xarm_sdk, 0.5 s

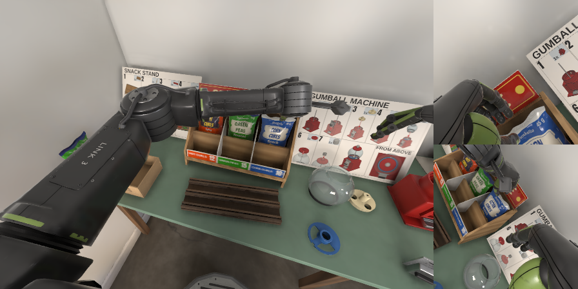R 377 -323 337, 0 1 -100, 89 46 0, 96, tips 15 -12 123, 21 106 124, 4 106 125, -13 107 122, -28 104 102. L 604 -136 256, 37 -4 -93, -92 12 -37, 22, tips 15 -28 125, 21 -66 125, 4 -65 126, -12 -66 122, -28 -68 109. Base. Head 9 45. Camera 103 9 582, 70 11 -71, 16 -99 0
right.set_servo_cartesian([377.3, -323.3, 336.9, 179.7, -0.8, 117.1])
right.set_gripper_position(850)
right.move_thumb(14.9, -12.0, 123.1)
right.move_index(21.1, 105.6, 124.2)
right.move_middle(4.0, 106.3, 125.3)
right.move_ring(-12.5, 106.7, 121.6)
right.move_little(-28.1, 104.4, 102.2)
left.set_servo_cartesian([603.9, -135.9, 256.0, -158.2, 0.3, -97.3])
left.set_gripper_position(197)
left.move_thumb(14.8, -28.2, 124.8)
left.move_index(20.9, -65.7, 125.4)
left.move_middle(4.0, -65.2, 125.6)
left.move_ring(-12.3, -66.0, 121.6)
left.move_little(-27.6, -67.9, 109.4)
base.move(0.0, 0.0, 0.0)
head.move(9.0, 45.1)

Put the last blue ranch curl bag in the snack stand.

right.set_servo_cartesian([377.6, -323.3, 336.8, 179.7, -0.8, 117.1])
left.set_servo_cartesian([602.0, -127.1, 256.1, -158.4, -0.1, -96.2])
left.set_gripper_position(310)
left.move_thumb(14.8, -21.2, 124.8)
left.move_index(20.9, -72.7, 125.4)
left.move_middle(4.0, -73.2, 125.6)
left.move_ring(-12.3, -73.0, 121.6)
left.move_little(-27.6, -74.9, 109.4)
base.move(0.0, 0.1, 0.0)
